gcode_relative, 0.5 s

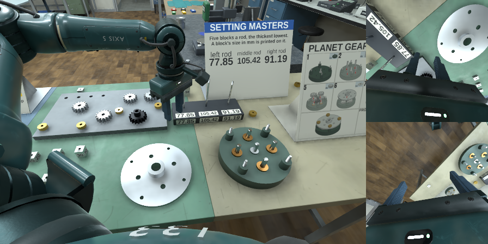R 382 -291 334, 0 0 -100, 0 100 0, 110. L 426 266 113, 0 -1 -100, -98 19 0, 37. Base. Head 30 43. Camera 101 42 444, 63 37 -69, 51 -86 0

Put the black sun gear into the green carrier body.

T2 G91 G1 X-3.3 Y115.9 Z-7.6
